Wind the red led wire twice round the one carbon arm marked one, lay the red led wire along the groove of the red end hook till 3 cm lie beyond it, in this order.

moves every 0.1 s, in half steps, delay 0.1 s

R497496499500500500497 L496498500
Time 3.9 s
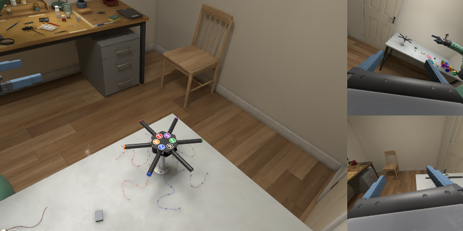C542 R409600398566511574575490435110e298597255 L356597568570519431434479428110e220665603

R505502501501506502500
R519512508500514504495 L497496499
R532524514500522507500
R544532518501528509495
R548532518501532509500
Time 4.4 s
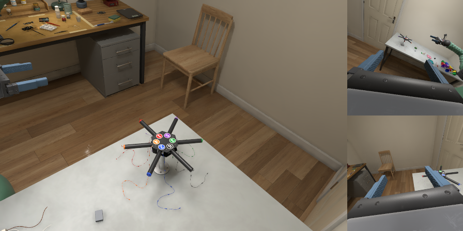C542 R415605400574514566567493426097e307606255 L356597568570519431434479428110e220665603

R548532518499536510496e612536531
R546532519500536512500e615526540
R546534519500536512495e617520547
R547536516500536512500
R547536516502536511495
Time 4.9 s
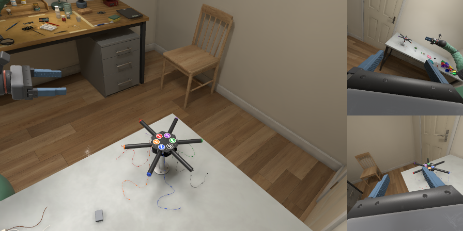C542 R428614405589522541542498409088e333616263 L356597568570519431434479428110e220665603

R547538516502536511500
R545536517500536512495
R544534515499534510500
R544534515499536510495
R544536515500536512500
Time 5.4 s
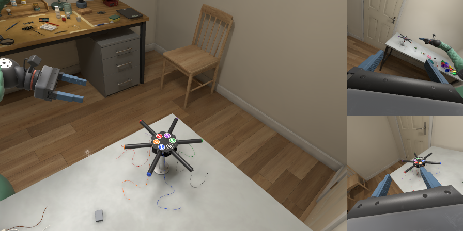C542 R441625409594531512512502401073e359618278 L356597568570519431434479428110e219665603

R544538518500536512495
R543536516500534512500
R541534517500534512495
R540534516502536511500
R541536517501536509500
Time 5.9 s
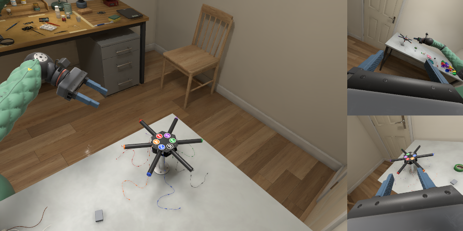C542 R454635413590541483480502402063e379623297 L356597568570519431434479428110e219665603

R535532516499532510500e560516581
R529524513501524509500
R517512509500516504500
R504504502501508502497
R497496499500502500500
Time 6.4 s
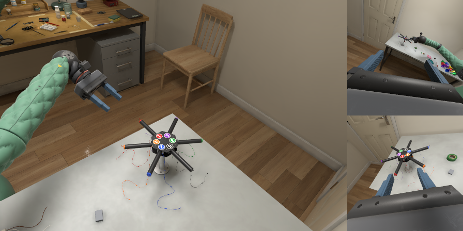C542 R462643417580547464459500409063e391626313 L356597568570519431434479428110e219665603

hold
hold
hold
hold
R497496499
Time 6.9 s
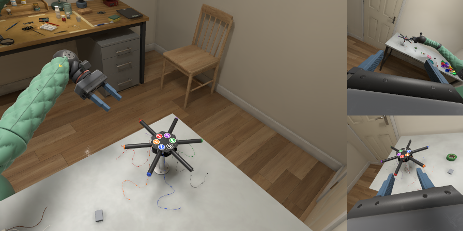C542 R462642417580547463459500409060e391626313 L356597568570519431434479428110e219665603

R496494498
R495492499
R495492499
hold
hold
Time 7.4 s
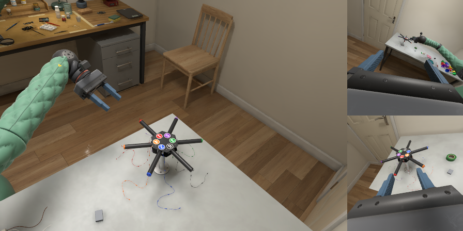C542 R462642416580547463459500409060e391626313 L356597568570519431434479428110e219665603

R504520495500500500497
R514546489500498500493
R523570484499496498500
R525586480499496498495
R525594480499496498500
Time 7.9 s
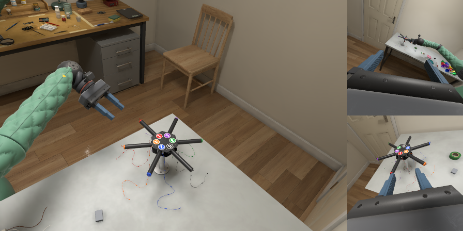C542 R466654414581546465460500408048e390628311 L356597568570519431434479428110e219665603

R528592481500494500495
R530590480500494500500
R532586479501496497496
R536580478501496497500
R541572480499496498500e507514512
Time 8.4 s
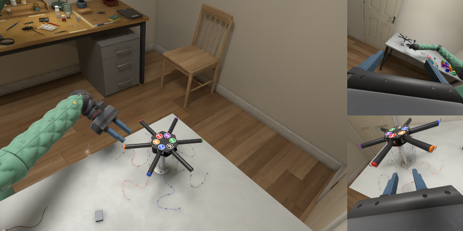C542 R474678409583545468464500407039e388632308 L356597568570519431434479428110e219665603

R546556479e511512519
R550546479499498498497e512514521 L496498500
R555540479e512516521
R558534479e513516522
R551526481
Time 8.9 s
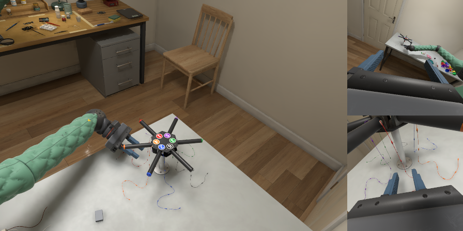C542 R489693403584544468465499406036e388634310 L356597568570519431434479428110e219665603

R537518485501500497500
R518508491
R505500497
R498494501500500500500
hold
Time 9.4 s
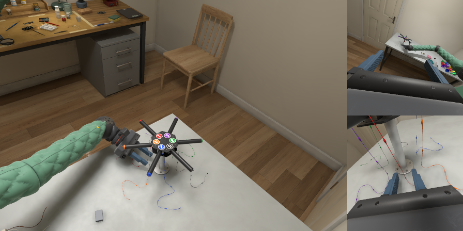C542 R496697400584544469465500406036e389636312 L356597568570519431434479428110e219665603

R497496502500500500464
hold
R497496499
hold
R495494503
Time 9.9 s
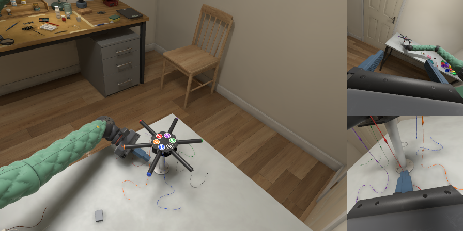C542 R496697400584544468465500406000e390636312 L356597568570519431434479428110e219665603

R483488515501500502500
R470480527
R458472539500500504500
R452466545498498508500
R454462544490492515500
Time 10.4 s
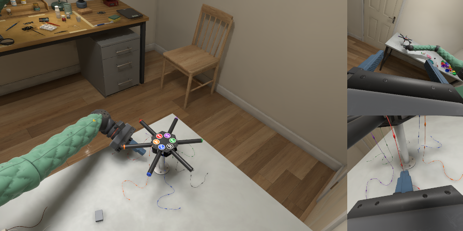C542 R489694407583546469465499406000e390636313 L356597568570519431434479428110e219665603

R460462538485488518500
R471466529485488518500
R477474521488490514528
R486482511
hold
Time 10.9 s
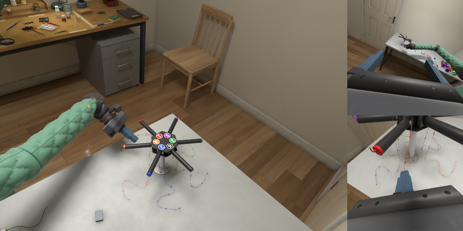C542 R481686415579554471475484404000e392634315 L356597568570519431434479428110e219665603

hold
hold
hold
R496496500500500500540
R486496499500506500540
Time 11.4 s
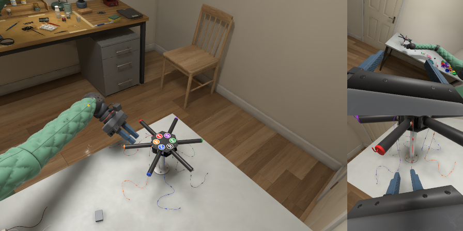C542 R481686415579554471475484404038e392634315 L356597568570519431434479428110e219665603

R476496498502512499522
R480496498
hold
R497494499500502500500
hold
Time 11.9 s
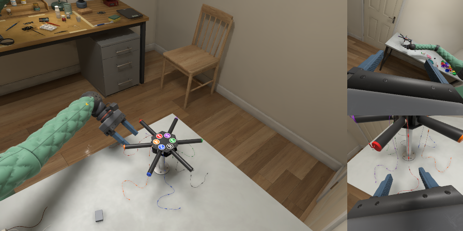C542 R478686415577554467470485406071e392635315 L356597568570519431434479428110e219665603

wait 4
R498496501
hold
hold
hold
R493500500502508499496e512502521
R489504497502516496490
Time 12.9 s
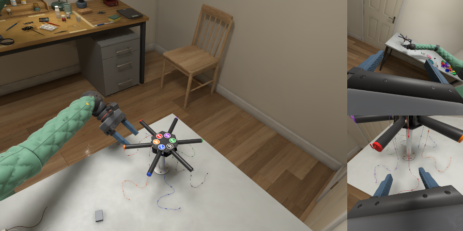C542 R478686415577554466469485406071e392635316 L356597568570519431434479428110e219665603

R485508498502524496500
R481510495505530497493
R481512495507534496500
R480512493504534495493
R481512495504534495500
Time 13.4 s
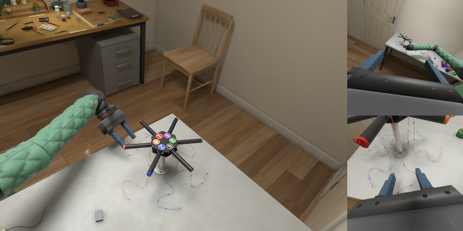C542 R474689414568554450446491416047e395637322 L356598568570519431434479428110e219665603

R481510495505534497494
R483514494505534497500
R484516493505534497495
R489524493505534497500e518510541
R492530491504532495497e521488543
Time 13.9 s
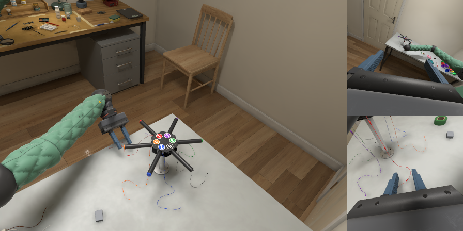C542 R470694412552555434423496436036e399642330 L356597568570519431434479428110e219665603

R495526491504528495500e522480545
R498520492505522497500e518482538
R497510495503512498500e512494528
Re507502519
hold
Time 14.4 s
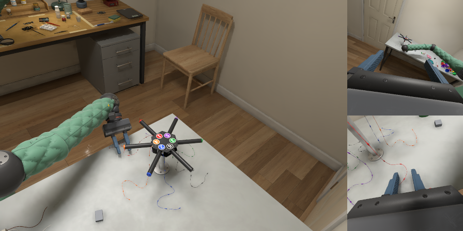C542 R470701410540556427412500452033e402638336 L356597568570519431434479428110e219665603

hold
R498496501500500500467
hold
hold
hold
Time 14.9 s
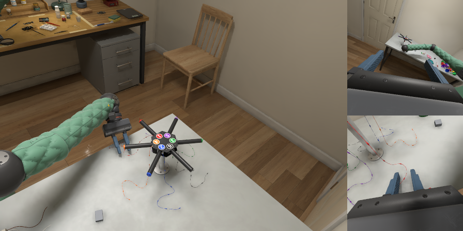C542 R470701410540556427412500452018e402638336 L356598568570519431434479428110e219665603

hold
hold
R496492500
R485476507500498500500e510474517
R473456514e513444518
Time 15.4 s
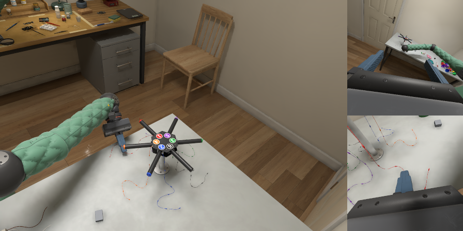C542 R469700410540556427412500452000e402638336 L356597568570519431434479428110e219665603

R467442515500496500500e512430516
R464440514498496501500e511430519
R464442514497498499500e509432523 Le510502497
R467440515499498498500e507428524
R466434513500496500500e504428523
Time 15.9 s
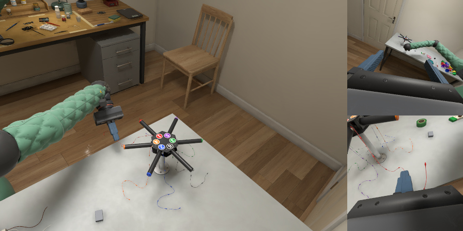C542 R461686415543555428414500449000e404620337 L356597568570519431434479428110e219665604

R464424514500496500500e501420521
R472412515499496498500e498416520
R483400510497494499500e494420517
R497392507498494501500e491428512
R510390501498494501500e489436509
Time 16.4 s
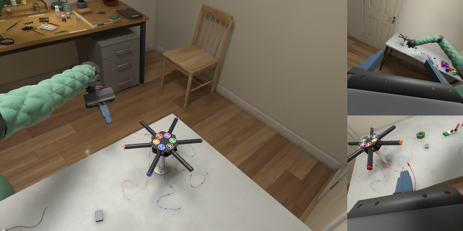C542 R455665418547554430417500445000e402599338 L356597568570519431434479428110e219665604

R518388499499494498500e487440505
R523388500499492498500e488446507
R532392507499492498500e492454514
R542404512497492499500e498462524
R557414522499492498500e505466539
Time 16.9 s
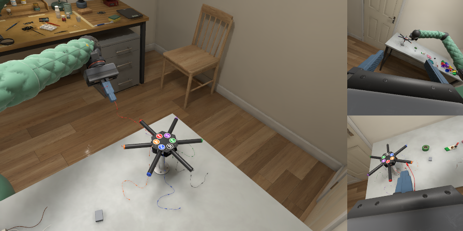C542 R462637418552553433421500439000e397584336 L356597568570519431434479428110e219665604

R569428529499492498500e509468550
R578442537500492500500e514470566
R584454547500492500500e519474582
R583478557e524484598
R581502568e529496614
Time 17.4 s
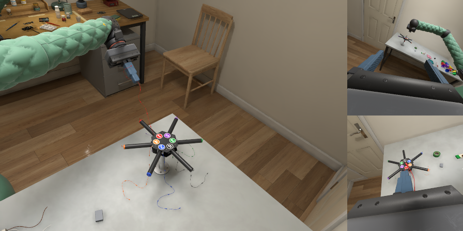C542 R483622428555554436425499434000e398576346 L356597568570519431434479428110e219665603

R574528570e531510617
R574544570e531522621
R567558560e529534614
R560568557
R547566547e526560590
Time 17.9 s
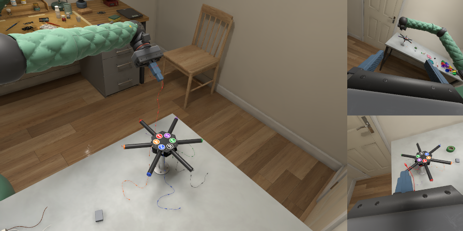C542 R503633445555553436425499434000e404578372 L356598568570519431434479428110e219665604

R535558535e525572569
R518538517e517552548
R504516507
hold
hold
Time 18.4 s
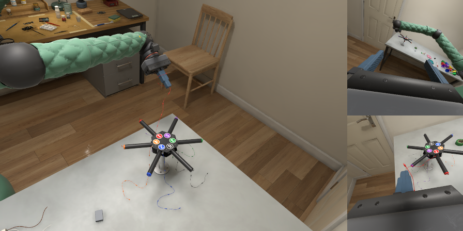C542 R510643452556553436425500434000e408587383 L356597568570519431434479428110e219665604

hold
hold
hold
R496498498
hold
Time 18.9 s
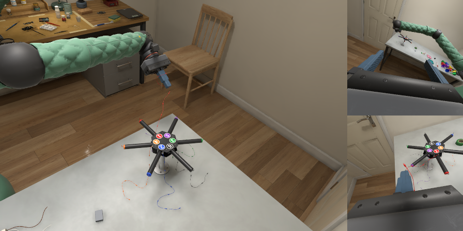C542 R510644452556553436425500434000e408588383 L356598568570519431434479428110e219665604

R496496498
hold
hold
R506520510
R515546521
R517576525
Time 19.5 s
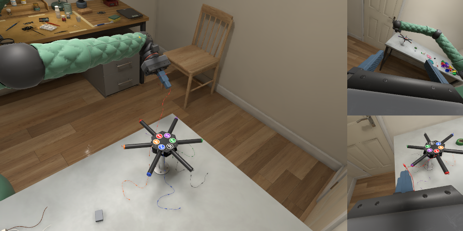C542 R510645452556553437425500434000e409589384 L356597568570519431434479428110e219665604

R515594521e510558567
R506604510
R498606501e511578538
R487602489e511586514
R474602480
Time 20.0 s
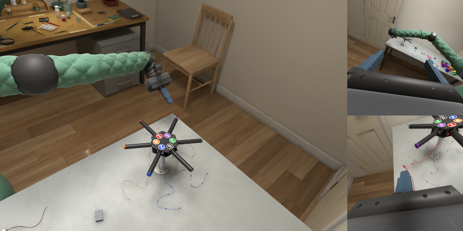C542 R514671456556553436425500434000e411602393 L356598568570519431434479428110e219665604

R462596472
R449586465
R428564469e502526476
R409538473e500510469
R397514476e498500462
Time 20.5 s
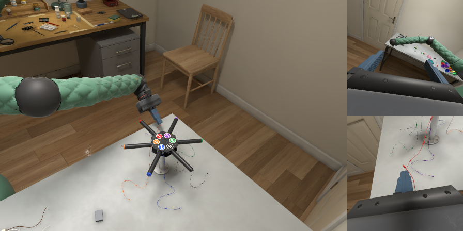C542 R503696449556553436425500434000e412613384 L356597568570519431434479428110e219665604

R392502472e497500455
R395494461e495500449
R399496444e493500441
R413496429e488498430
R426496416e485502425
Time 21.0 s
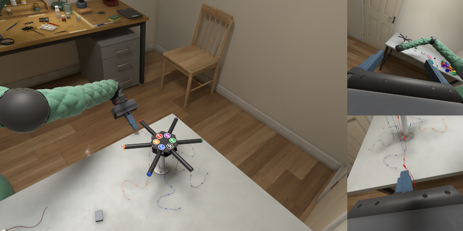C542 R476698440557553437425500433000e411611365 L356597568570519431434479428110e219665604

R441494405e481508418
R452490401e476508414
R457476402e471500413
R459454413
R461426435
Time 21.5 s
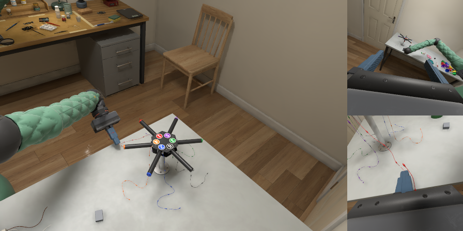C542 R461697415556553437425500433000e404611339 L356597568570519431434479428110e219665604

R463406457
R468394475
R479386485e482476471
R495386499
R508386509
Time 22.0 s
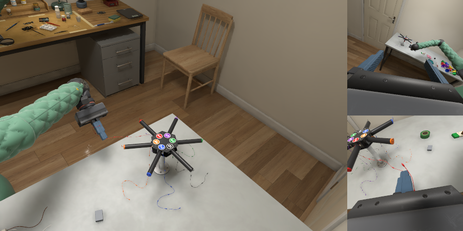C542 R453673404556554437425500433000e394609320 L356597568570519431434479428110e219665604

R522392522e509454527
R533396532e516440546
R546402545e522442559
R554418551e525450569
R567432560e530452585
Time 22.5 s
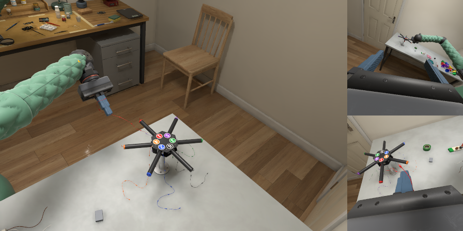C542 R460646411556553437425500434000e395598324 L356598568570519431434479428110e219665603

R571448564e531458594
R575468567e532470600
R577486570e532478607
R578506572e533490613
R575524571e531504614
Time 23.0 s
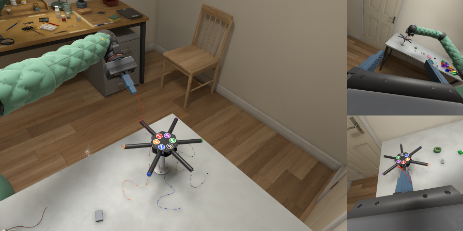C542 R480635428555553436425499434000e402588346 L356597568570519431434479428110e219665604

R570546565e529516611
R563564558e526528606
R554580547e525542597
R540590536e522550583
R526604524e518554569
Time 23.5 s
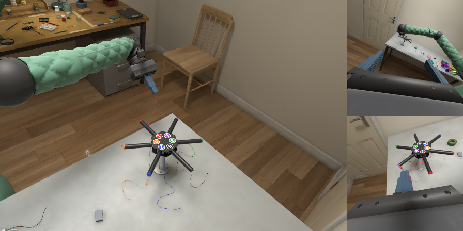C542 R498649444555553436425499434000e408591370 L356598568570519431434479428110e219665604

R512610512e515556556
R493608497
R478606483
R462594467
R448586456e503542477
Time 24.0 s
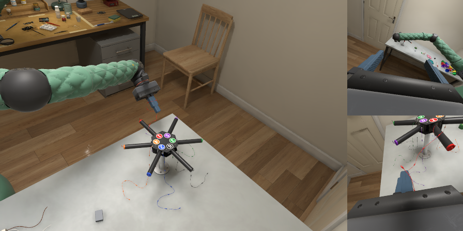C542 R501677447556553436425500434000e411603377 L356598568570519431434479428110e219665604

R437568445e499528463
R427550437e495520449
R419526432e492514440
R415506428e487504431
R417478428
